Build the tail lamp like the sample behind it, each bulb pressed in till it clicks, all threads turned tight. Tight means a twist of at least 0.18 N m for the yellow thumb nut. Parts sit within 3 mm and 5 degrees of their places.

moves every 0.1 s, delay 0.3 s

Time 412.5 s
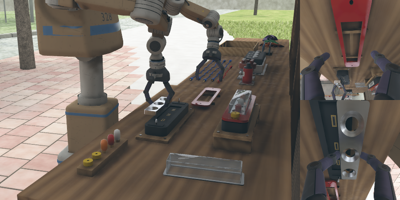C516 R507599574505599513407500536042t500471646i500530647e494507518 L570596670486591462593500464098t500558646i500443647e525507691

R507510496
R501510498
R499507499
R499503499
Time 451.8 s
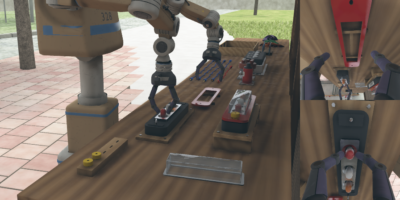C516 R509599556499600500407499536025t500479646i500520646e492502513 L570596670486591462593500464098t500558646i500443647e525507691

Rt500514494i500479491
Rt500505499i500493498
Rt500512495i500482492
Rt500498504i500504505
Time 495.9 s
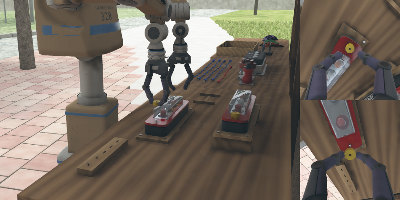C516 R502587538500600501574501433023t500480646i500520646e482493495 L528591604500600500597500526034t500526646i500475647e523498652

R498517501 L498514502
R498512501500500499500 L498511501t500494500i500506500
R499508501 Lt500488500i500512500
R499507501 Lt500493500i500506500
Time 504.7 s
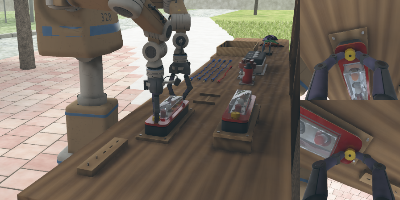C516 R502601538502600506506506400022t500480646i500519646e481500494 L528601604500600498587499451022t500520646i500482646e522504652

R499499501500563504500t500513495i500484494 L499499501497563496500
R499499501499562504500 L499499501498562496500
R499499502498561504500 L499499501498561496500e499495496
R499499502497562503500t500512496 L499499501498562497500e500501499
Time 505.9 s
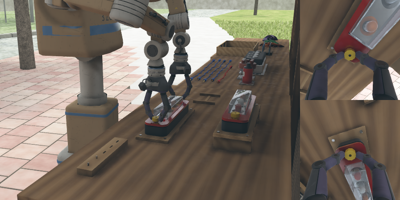C516 R502600538500600501421500561024t500480646i500521647e482507495 L528600604497600495405496468025t500521646i500480646e521493648

R499495499503438496500t500499500 L499499501502438504500i500498500
R498495499502437495500 L499499501502437504500
R498497500501438495500 L499500501502438503500
R499498500499439496500 L499501500503439503500
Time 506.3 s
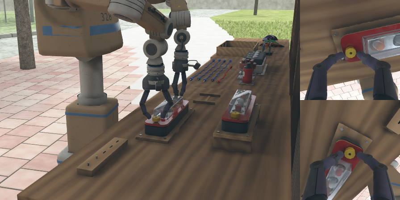C516 R502599538501600504402502483031t500476646i500524647e481503494 L528598605497600493461492408030t500524646i500478646e523497654

R500498501498437496500 L498501500504437502500
R499498501498437496500e506490507 L498500499505437501500
R499500502498438496500 L498501499504438500500
R499501502498439496500t500506500i500493500 L498503500504439500500t500494500i500505500e495508490
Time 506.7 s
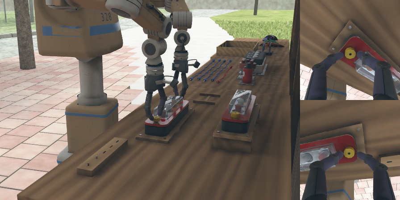C516 R502598537502600506451507413031t500476646i500524647e480500492 L528599605498600494547496412031t500524646i500477646e524503656

R499504502497438497500t500502500i500496499 L498504501502438500500t500499500i500501500e497503492
R500506503496441498500t500506498i500491497 L499503501501441499500t500495499i500507499e498503495
R500505503497463499500t500501500i500494500 L499501502500463500500t500500499i500504500
Rt500504499i500495499 L499500502500485500500
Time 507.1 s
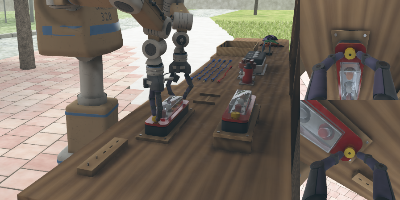C516 R502599538502600505538504408026t500479646i500522647e482497494 L528600604500600500598500482027t500522646i500478646e522508653

Rt500507498i500490497 Lt500497499i500503499
Rt500512496i500484493 Lt500493498i500509496
R499499501500504500500t500508498i500489496 L499499501500505500500t500489497i500515494
R499499501502525501500t500504499i500493498 L499499501500525500500
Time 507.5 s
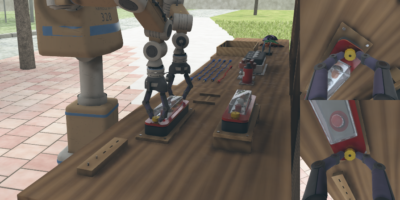C516 R502601538501600503574501433023t500480646i500519647e484496498 L528601604500600500596500526025t500522645i500480647e521510652

R499499501504547502500 L499499501500547500500t500490497
R498499500504559502500 L499499501498559500500
R499499500502561503500t500505498i500491497e495508494 L499499502497561500500
R499499501502561504500t500507498i500490497 L499499502496562500500
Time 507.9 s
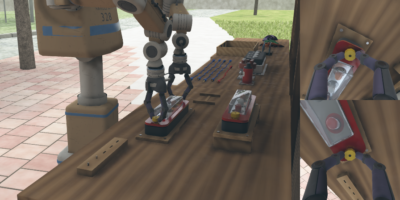C516 R502601538501600504556503417022t500480646i500519646e484497497 L528601604500600500600500502022t500520645i500481646e521509652

R499499502502562504500t500509497i500489496 L499499502495563500500
R499499501501562504500t500510497i500487496 L499499502496562499500
R499499501501563504500t500511496i500486495e499507500 L499499502496562497500
R499499502500563504500i500485495 L499499502497562496500
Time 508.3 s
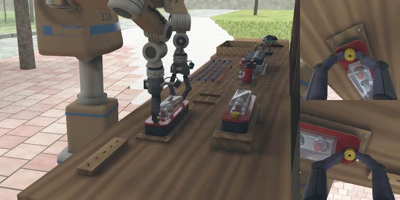C516 R502601538502600507472507404022t500480646i500518646e481501493 L528601604499600496565498424022t500519645i500481646e522504653

R499499502499562504500 L499499501498562496500
R500499502497562504500 L499499501498562496500
R499499502497562504500 L499499501498562496500e500496496
R499498502497563503500 L498499501499563496500
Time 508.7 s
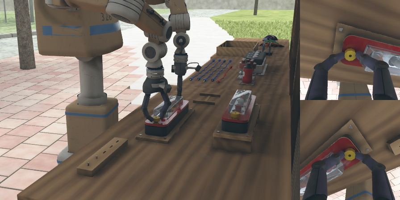C516 R502601538502600506408504462021t500480646i500518646e480504492 L528601604498600493482493402022t500520646i500482645e523498653

R499499502498559502500t500508497i500488496e503505505 L498499501500558496500t500492497i500510497
R499498501499539501500t500503499i500496499 L498498501500539498500t500497499i500504499
R499497501499511500500t500499500i500501500 L499496501500511500500t500501500i500499500
R499495501500477499500t500497500i500503500 L499493502500477501500t500503500i500498500
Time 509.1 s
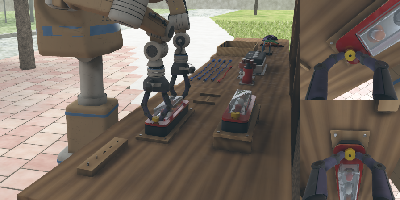C516 R502601538500600501412500547021t500481646i500519646e481507495 L528601604498600494412495452022t500520646i500482645e522494650

R499493501501452499500t500497500i500503500 L500490504500452503500t500503500
R499494501502441498500 L500492504500441504500
R498495500503439497500 L500496502501439504500
R498495499503437496500t500499500i500501500e495489492 L499499501502437504500t500501500i500498500
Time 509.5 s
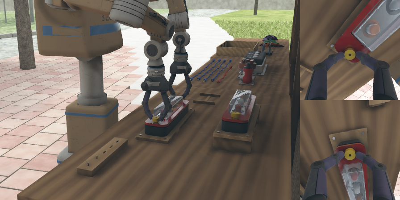C516 R502600538500600501411500546026t500478646i500521647e482507495 L528600604498600495413495451026t500522646i500479646e521492649

R498496499502438496500 L499499501502438503500
R499497500501439496500i500501500 L498500501502439503500i500498501
R499498501500437496500 L499501500502437503500
R499498501499437495500 L498501500504438502500
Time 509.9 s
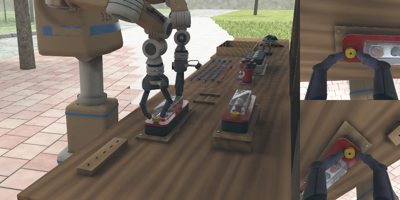C516 R502598538502600506408504462030t500477646i500523647e480503492 L528598605497600494482493402029t500523646i500478646e523497654

R499499501498437495500e504492504 L498501499505438501500t500501500
R499499501498437495500 L498501499505437500500
R499500501498438496500t500505501i500493500 L499503501504438500500t500495501i500506500
R500504503497439498500t500501500i500497499 L499503501502439500500t500499500i500502499e497505493
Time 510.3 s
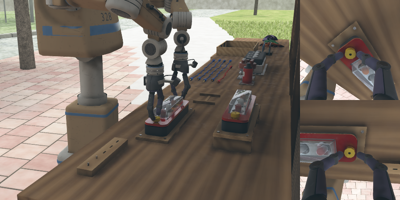C516 R502598537502600507473507404031t500476646i500524647e480501492 L528599605498600496565498424031t500524646i500476647e523504655

R500507504496442499500t500504499i500492498 L498503501501442500500t500496499i500508498
R500505503497463499500t500501500i500498500 L499501501500463499500t500499500i500501500
Rt500505499i500493498e505497507 L499500502500484500500t500494499i500507499
Rt500508498i500488496 Lt500491498i500512497
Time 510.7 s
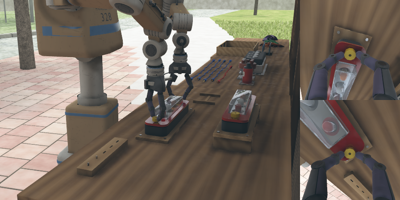C516 R502600538501600505557503418025t500478646i500520647e482498495 L528601604500600500600500503027t500522646i500479646e522509652

R499499501500500500500t500506498i500490497 Lt500489496i500517494
Rt500504499i500492498
Lt500489496i500516494
R499498501500504500500 L499499502500504499500
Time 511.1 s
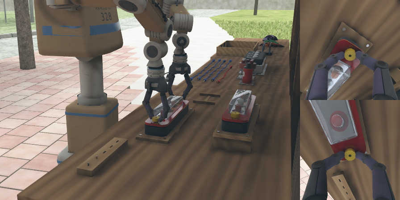C516 R502601538501600503574502433022t500480646i500519646e484497498 L528601604500600500597500526022t500520646i500481646e521510652

R498498501502525500500 L499499502500525499500
R498498500503548501500 L499499501499548500500
R498498500503559502500 L499499501498559500500
R499499501502562503500t500505498 L499499502497562500500e503486500
R499499501502561504500t500507497i500491497 L499499502496561500500
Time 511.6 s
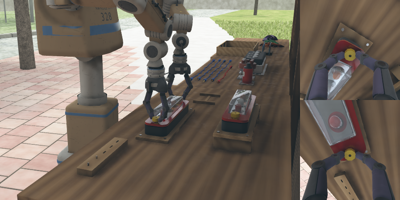C516 R502601538501600504564502423023t500480646i500519646e483497496 L528601604500600500599500512022t500520646i500482646e521509652

R499498501502562504500t500508497i500489496 L499499502495562499500
R499498501501563504500t500509497i500488496e499506500 L499499502495563498500
R499498501501562504500t500511496i500486495 L499499502496561498500
R499498502500563504500t500512496i500485495 L499499501497563497500
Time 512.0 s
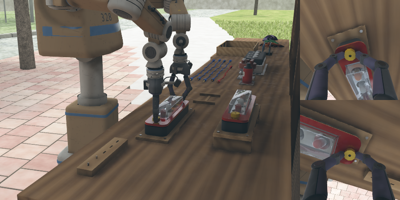C516 R502601538502600507484507402022t500480646i500519646e481502493 L528601604499600497574499432022t500520646i500482646e522503653

R499499502499562504500 L499499501498563496500
R499499502497561504500t500511496 L499499501498561496500e498492493
R499498502497563504500 L499499501498562496500e500498496
R499498502497563503500 L498499501499562496500
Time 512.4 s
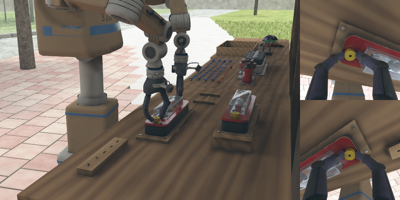C516 R502601538502600506412505453022t500480646i500518646e479505492 L528601604497600493492493401022t500520646i500482646e523498652

R499499502498558502500t500508497i500488496e505498506 L498499501500558496500t500491497i500512496
R499498501499537500500t500503499i500496498 L498498501500537498500t500497499i500504499
R499496501499510500500t500499500i500501500 L498497501499510500500t500501500i500499500
R499495501500478500500t500497500i500503500e502493501 L499493502499478502500t500504500i500498500
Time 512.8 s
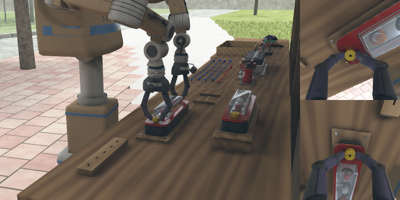C516 R502601538500600501408499539021t500481646i500519647e481508495 L528601604497600494418495444022t500520646i500482646e522494650

R499494501501453499500t500496500i500503500e501488499 L500490504499453503500i500498500
R499493501502441498500 L500492504500441504500
R498494500503437497500t500499500 L499496502501437504500i500499500
R498496499503437496500i500501500 L499499501502437504500i500498500
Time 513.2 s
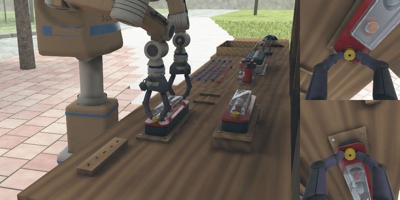C516 R502600538500600500417500555025t500479646i500521647e482506496 L528600604497600495408495461026t500521646i500479647e521492649

R498496498502437496500t500499500 L500499501502437504500
R498497499501437496500t500499500i500501500 L499500500502437504500t500501500
R499498501500438496500e503490503 L498501501503439503500i500499500
R499498501498439495500 L498501500504439502500
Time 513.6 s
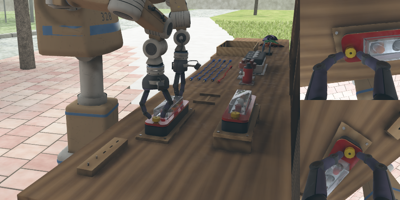C516 R502599538502600505404503473030t500476646i500523647e480502493 L528599605497600493471492405030t500524646i500478646e523497654

R499498501498438495500 L498500499505438501500
R499499501498437496500 L498501499505437500500
R499501502498439497500t500505500i500494500 L498503500504439500500t500495500i500506500e495511491
R500504503497439497500t500502500i500497499 L499504501502439500500t500498500i500502500e497505493
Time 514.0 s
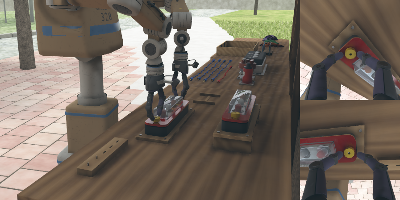C516 R502598537502600506461507408032t500475646i500524647e481498493 L528599605498600495556497417032t500525646i500476646e523504656

R500507503496441498500t500504499i500492498 L499503501501441499500t500496499i500507498e497505495
R500505503497462499500t500504500i500495500 L499501502500462499500t500501500i500505500
R500501502499485500500t500502500i500497500 L499500502500485500500t500498499i500503499
Rt500505498i500492497 Lt500494499i500508498
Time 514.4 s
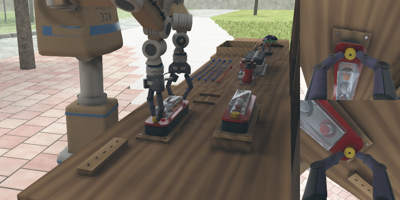C516 R502599538502600505548504412026t500478646i500521647e483496496 L528601604500600500600500492026t500522646i500479647e522508652

R499499501t500509497i500485494 Lt500490497i500514495
R499499501500505500500i500484494 L499499501500505500500t500490497i500515495
R499499501502525500500t500510497 L499498501500525500500t500490497i500516495
R498499501504548501500 L499498501499548500500
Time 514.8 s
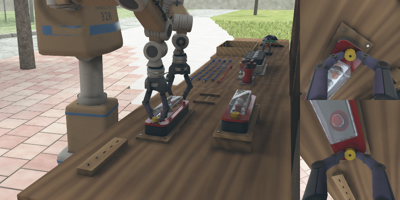C516 R502601538501600503575501434024t500479646i500520647e485495498 L528601604500600500596500526025t500522645i500481646e521510652

R498499501504561502500 L499498501498561500500
R499499501502561503500e496508495 L500498501497561500500i500515494
R499499501501562504500 L500499502496562500500
R499499501501562504500 L499499502495562499500e503485502
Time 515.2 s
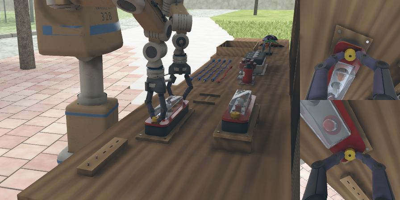C516 R502601538502600505557503418022t500480645i500519646e483497496 L528601604500600500600500503022t500520645i500482646e521508652

R499499501502563504500 L499498502495563498500
R499499501502562504500 L499498501496562498500
R499499501500562504500e501506502 L499498501497562497500
R499499501498562504500 L499498501498562496500
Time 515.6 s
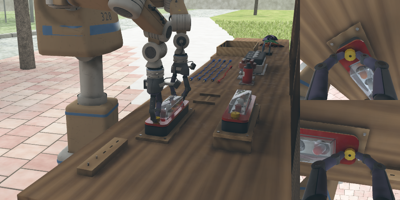C516 R502601538502600506461506408022t500480646i500518646e481501494 L528601604498600496556497417022t500520646i500482646e523502653

R500499502497562504500 L498499501498562496500e498492493
R500499502497562503500 L498499501498561496500e500499498
R499499502497563503500 L498498501499563496500e500502498
R499499501498559502500t500507497i500488496 L498498501500559496500t500492497i500511496
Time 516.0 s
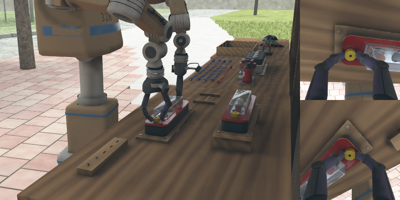C516 R502601538502600505404503473022t500480646i500518646e481504493 L528601605497600494470493405022t500521646i500482646e522496651

R499498501499539501500t500502499i500496499 L498498501500539498500t500497499i500504499
R499497501500511500500t500499500i500501500 L498497501500511500500t500501500i500499500
R499495501500478499500t500497500i500503500 L499493503500478502500t500504500i500497500
R499494501501453499500t500497500 L499490504500452503500
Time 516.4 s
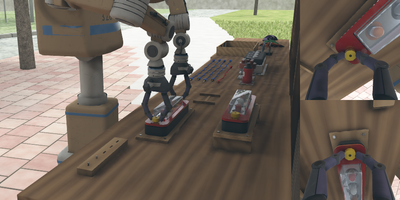C516 R502601538500600500417499556022t500481645i500519646e482507496 L528601604498600495408496461022t500520646i500482646e522495649

R498494501502440498500 L500492503500440503500
R498495500503438497500e497489494 L500496502501439504500i500498500
R498495499503437496500i500501500 L499499501501438504500
R499496499502439496500t500499500 L499499501502439504500i500498500
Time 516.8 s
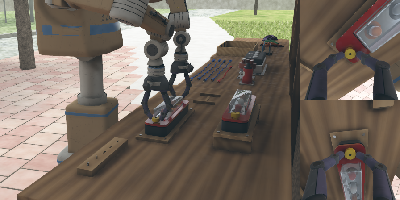C516 R502600538500600501412500547026t500478645i500521646e482506495 L528600605497600495412495452027t500523646i500479646e522495652

R499496500501437496500i500502500 L499500501503437504500
R499498500499437496500 L498501501503437503500
R499499501499438495500e503491503 L498501500504438501500
R499499501498438495500 L499500499504438501500
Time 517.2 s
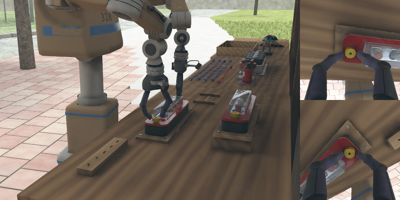C516 R502599538502600506412504452029t500477645i500523646e480502492 L528599605497600493492493401031t500524646i500477646e524501656

R499499501498439496500 L498501499504439500500e495510489
R499500501498438497500t500505500i500494500 L498503500504437500500t500495500i500505500e495506489
R499504502497438498500t500501501i500498500 L499504501503437500500t500499500i500501500e496502491
R500507503496442498500t500504499i500493498 L499503501501443500500t500496499i500507499e498504495
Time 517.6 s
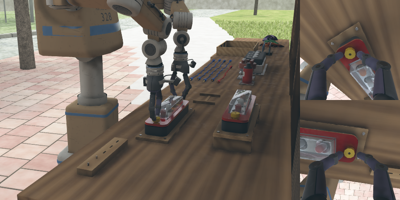C516 R502598537503600506483507402031t500476645i500524646e481498493 L528599604499600496573498432031t500524646i500476646e523507655

R500505504497462499500t500499500i500495500 L499501502500463500500t500498500i500504500
Ri500501500 L499500502500485500500t500501500
Rt500503500i500495499 Lt500497499i500503499
Rt500508498i500489496 Lt500493498i500510497
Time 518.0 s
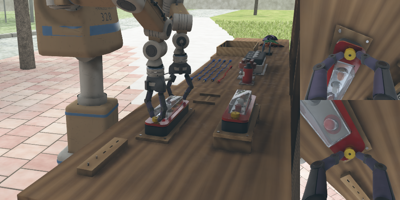C516 R502600538501600504565502424026t500478646i500521646e484496497 L528601604500600500599500513027t500522646i500479646e521509652

R499499501500504500500t500511496i500484494 L499499501500504500500t500489496i500515494
R499498501502525500500t500509497 L499499501500525500500t500491497
R498498500504547500500t500510497i500485495 L499498501499548499500t500490497i500515495
R498498500504560502500 L498498502498560499500
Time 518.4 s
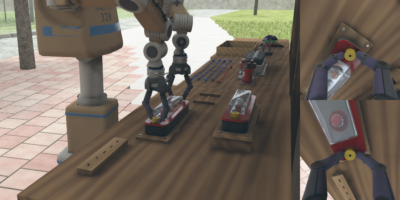C516 R502601538501600503574501433023t500480646i500520646e485496498 L528601604500600500597500526024t500521645i500481646e521510652

R499498501503562503500 L499498502497561500500
R499498501502563504500e497507497 L499499502496563500500
R499498501501563504500 L499499502495563500500
R499499501501561504500 L499499502496562499500
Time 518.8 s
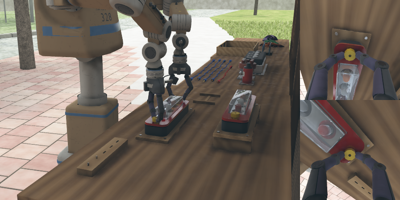C516 R502601538502600506528505404022t500480646i500519646e482499494 L528601604500600499596499471022t500520645i500481646e522507652

R499499501501563504500 L499499502496563497500
R499498501500561504500 L499499501497561496500
R499498502499563504500 L499499501498563496500
R500499502498561504500e505505507 L499498501498561496500
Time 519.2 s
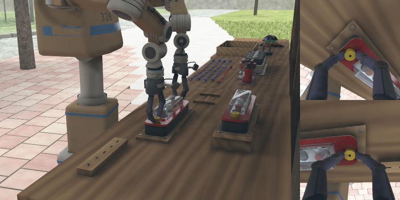C516 R502601538502600506441506419022t500480646i500518646e480503493 L528601604497600494536496407022t500520646i500482646e523501653

R500499502497562504500 L499498501498562497500e499496496
R499498502497563503500 L498499501499562497500
R499498501498559501500t500508497i500489496 L498499501500558496500t500492497i500511496
R499498501499537500500t500502499i500496499 L498498501500537497500t500497499i500504499
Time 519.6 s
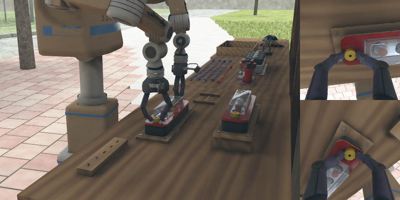C516 R502601538501600504400501494022t500480646i500519646e481506494 L528601604498600494451493413022t500520646i500482646e522495651

R499497501499510500500t500499500i500501500 L498497501500511499500t500501500i500499500
R499495501500478500500t500496500i500503500 L499493502499478502500t500504500i500497500
R499493501501453499500 L500490503499452504500
R499494501502441498500 L500492504500441504500
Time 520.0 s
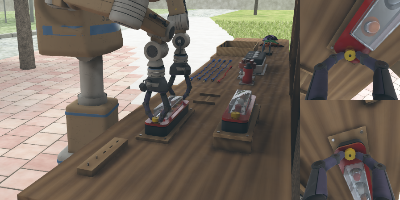C516 R502601538500600501424500565022t500480646i500520646e481508495 L528601604498600495404497471023t500520646i500481646e521492647

R498495500503437497500i500501500e497489494 L500496502501437504500i500499500
R498496499503438497500t500499500i500501500e496489493 L499499501502438504500i500499500
R498496499502438496500i500501500e497490495 L499499501502438504500i500499500
R498496499500437495500i500501500 L499499501502438503500i500499500
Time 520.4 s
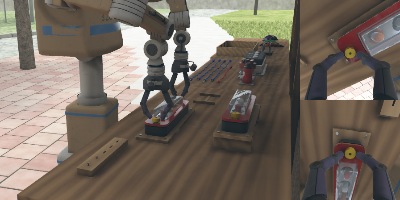C516 R502599538501600502401500516029t500477646i500522646e481506494 L528599605497600493433493426029t500524646i500478646e523494652

R498498501499438495500i500501500 L499501501503438503500t500501500
R499498501499438496500 L498501500504438502500i500499500
R499499501498438496500 L497501499505438501500
R500499501498437496500e505490505 L498501499504437500500
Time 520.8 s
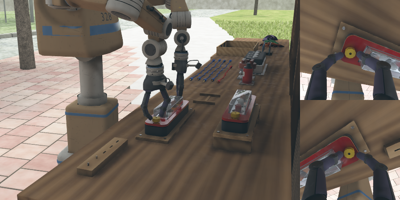C516 R502599537502600506426506433031t500476646i500523646e480502492 L528599605497600493516494401030t500524646i500477646e524501656

R499500502498438496500t500505500i500494500 L499503500504438500500t500495500i500505500
R500504503497438497500t500501500i500498500 L499504501502438500500t500498500i500501500e496507493
R500507503496442499500t500504499i500493498 L498503501501442500500t500496499i500507498e497503496
R500505503497462499500t500504500i500495500 L499501502500462499500t500496500i500504500
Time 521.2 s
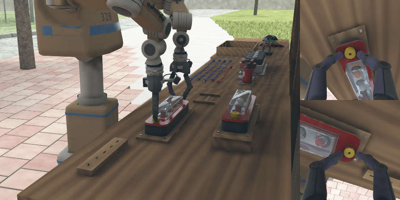C516 R502599537503600506506506400031t500476646i500524646e481499493 L528600604499600498587499451032t500525646i500476646e522507654

R499501502499485500500t500499500i500499500 L499500502500486500500t500501501
Rt500503499i500494498 Lt500498500i500502500
Rt500506498i500487496 L499499501500500500500t500494498i500509497
Rt500505498i500492497 Lt500489496i500514495
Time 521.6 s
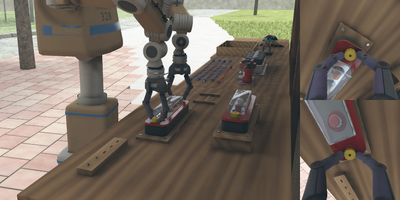C516 R502601538501600503573501432024t500479645i500520646e484497497 L528602604500600500597500524025t500521646i500480646e521510652

R499499502500504500500t500503499i500494498 L499499501500504500500i500514495
R499498502501522500500 L499499501500522500500t500489496i500516494
R499498501503542500500 L499498501500542500500
R499499501504553501500 L499498501499552500500i500515495
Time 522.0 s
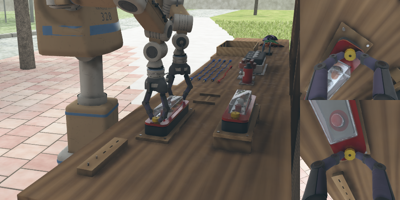C516 R502601538501600503575501434023t500480645i500519646e484497497 L528602604500600500597500526023t500520646i500481646e521510652

R499499501503555502500i500493498 L499498501497555500500t500490497
R499498501502554503500t500504499i500492498 L499499502496554500500
R499498502501555504500t500506498i500490497 L499499502496555500500e502486503
R499499502501555504500t500507498i500489497 L499498502496555499500
